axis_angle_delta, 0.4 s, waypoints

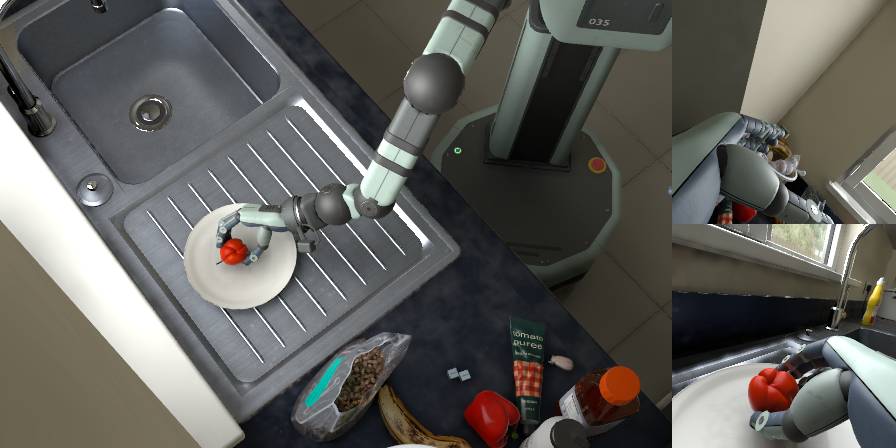R 543 -612 951, 57 -47 -67, -40 -87 28, 40, tips 13 12 104, 17 65 105, 4 64 105, -10 59 102. L 537 54 1241, 15 -98 10, -99 -16 -5, 81, tips 13 10 103, 18 -89 104, 3 -89 105, -11 -90 102. Camera 1086 -357 2399, -39 -6 -92, -12 99 -1

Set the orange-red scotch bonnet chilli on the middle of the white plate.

right position: -0.1 0.3 -0.2; rotation: 0.42 0.29 -0.86 0.1; gripper: 2.6; thumb: 0.0 0.8 -0.1; index: 0.0 -0.5 -0.1; middle: 0.0 -0.4 -0.1; ring: 0.0 0.0 0.0
left position: 0.0 0.0 0.0; rotation: -0.38 -0.92 0.00 0.1
